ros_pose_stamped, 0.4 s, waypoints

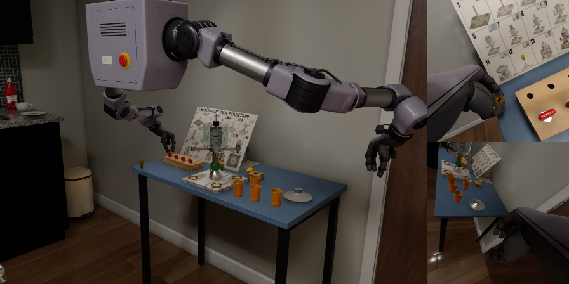R 397 -644 218, -1 5 -100, 73 69 3, 34, tips 14 22 125, 23 70 125, 5 71 125, -11 40 66, -27 38 60. L 560 450 52, -1 -26 -96, -100 5 0, 14, tips 14 -31 125, 22 -59 126, 5 -60 125, -11 -40 62, -27 -37 56. Base. Camera -743 -930 562, 75 62 -24, 64 -77 1
right_pose: {position: {x: 0.3974, y: -0.6443, z: 0.2185}, orientation: {x: -0.396, y: -0.918, z: -0.021, w: 0.014}}
right_gripper: {position: 0.0337}
right_thumb: {thumb_x: 0.0145, thumb_y: 0.0221, thumb_z: 0.1249}
right_index: {index_x: 0.0226, index_y: 0.0705, index_z: 0.1253}
right_middle: {middle_x: 0.0050, middle_y: 0.0712, middle_z: 0.1254}
right_ring: {ring_x: -0.0113, ring_y: 0.0401, ring_z: 0.0661}
right_little: {little_x: -0.0270, little_y: 0.0376, little_z: 0.0595}
left_pose: {position: {x: 0.5600, y: 0.4500, z: 0.0515}, orientation: {x: 0.684, y: -0.717, z: 0.091, w: 0.096}}
left_gripper: {position: 0.0143}
left_thumb: {thumb_x: 0.0141, thumb_y: -0.0306, thumb_z: 0.1247}
left_index: {index_x: 0.0215, index_y: -0.0594, index_z: 0.1264}
left_middle: {middle_x: 0.0050, middle_y: -0.0604, middle_z: 0.1253}
left_ring: {ring_x: -0.0114, ring_y: -0.0400, ring_z: 0.0619}
left_little: {little_x: -0.0271, little_y: -0.0374, little_z: 0.0557}
base: {forward: 0.0000, left: 0.0000, turn_left: 0.000}

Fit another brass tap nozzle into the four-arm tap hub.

right_pose: {position: {x: 0.3974, y: -0.6440, z: 0.2184}, orientation: {x: -0.396, y: -0.918, z: -0.021, w: 0.014}}
right_gripper: {position: 0.0339}
right_thumb: {thumb_x: 0.0146, thumb_y: 0.0222, thumb_z: 0.1249}
right_index: {index_x: 0.0224, index_y: 0.0704, index_z: 0.1253}
right_middle: {middle_x: 0.0050, middle_y: 0.0712, middle_z: 0.1250}
right_ring: {ring_x: -0.0116, ring_y: 0.0408, ring_z: 0.0654}
right_little: {little_x: -0.0272, little_y: 0.0379, little_z: 0.0594}
left_pose: {position: {x: 0.5542, y: 0.4082, z: 0.1166}, orientation: {x: 0.637, y: -0.760, z: 0.085, w: 0.096}}
left_gripper: {position: 0.0006}
left_thumb: {thumb_x: 0.0173, thumb_y: -0.0465, thumb_z: 0.1207}
left_index: {index_x: 0.0205, index_y: -0.0494, index_z: 0.1234}
left_middle: {middle_x: 0.0050, middle_y: -0.0554, middle_z: 0.1233}
left_ring: {ring_x: -0.0114, ring_y: -0.0410, ring_z: 0.0575}
left_little: {little_x: -0.0271, little_y: -0.0383, little_z: 0.0533}
base: {forward: 0.0000, left: 0.0001, turn_left: 0.000}
